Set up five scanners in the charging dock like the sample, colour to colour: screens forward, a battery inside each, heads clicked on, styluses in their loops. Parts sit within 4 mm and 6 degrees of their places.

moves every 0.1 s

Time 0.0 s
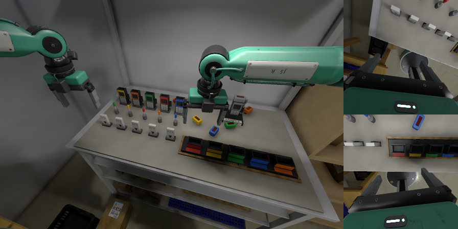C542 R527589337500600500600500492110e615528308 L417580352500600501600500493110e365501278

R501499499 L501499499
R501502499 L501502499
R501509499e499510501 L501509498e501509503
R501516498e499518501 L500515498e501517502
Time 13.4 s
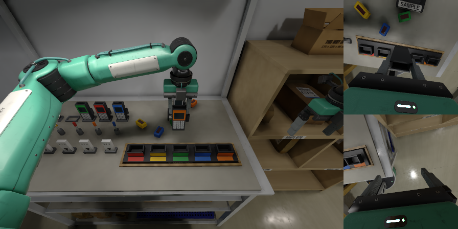C542 R614590325500600500600500499110e659549244 L510588351499600499600501500051e417547336

L555503484
L553503484
L554503483
L554504483e555500499
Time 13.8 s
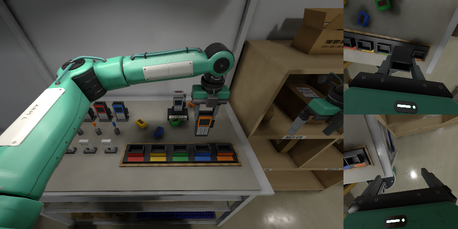C542 R614590325500600500600500499110e659549245 L533590344499600499600501500051e439546338

L554504483e554497495
L549505485
L543506486
L529507491
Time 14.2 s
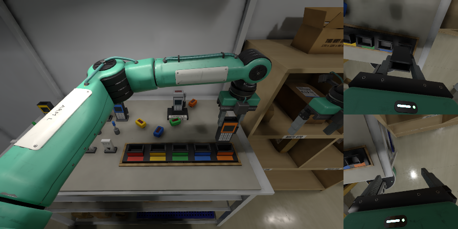C542 R614589325500600500600500499110e659549245 L553592338499600499600501500051e459546335

L517508494
L506505497
hold
L499499499
hold
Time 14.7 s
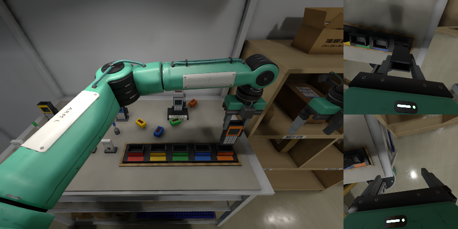C542 R614589325500600500600500499110e659549245 L556594337500600500600500500051e464547334

hold
hold
R498498498 L497499499
L496499499
hold
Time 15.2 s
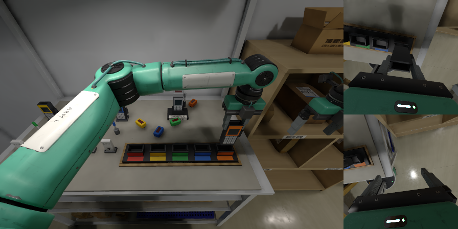C542 R613589325500600500600500499110e659549245 L556594337500600500600500500051e463547335

hold
hold
L500506498
L500514497501500500500
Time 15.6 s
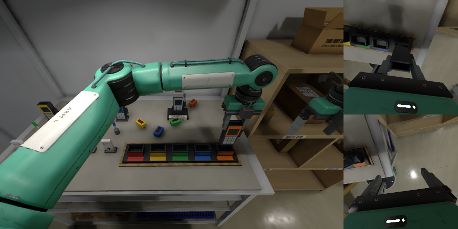C542 R613589325500600500600500499110e659549245 L556595337500600500600500500051e463548335

L500518497
L499518498
L499520498
R498498499 L499521498
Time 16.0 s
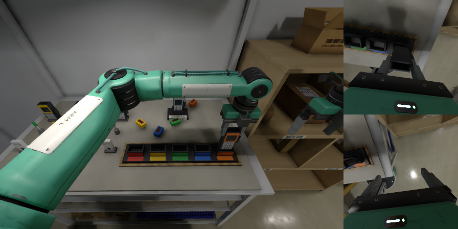C542 R613589325500600500600500499110e659549245 L556604337500600500600500500051e463553335

L499518499
L499513499500500499512e500504500
Re500497501 Le500501499
L498500499
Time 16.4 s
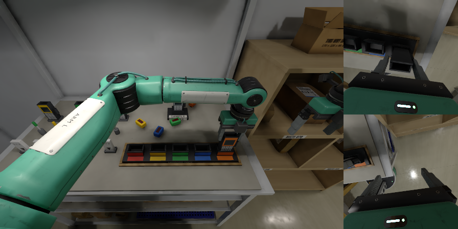C542 R613589325500600500600500499110e659548245 L556610337500600500600500500063e463555335

hold
L499499499
L499492500
L499483499
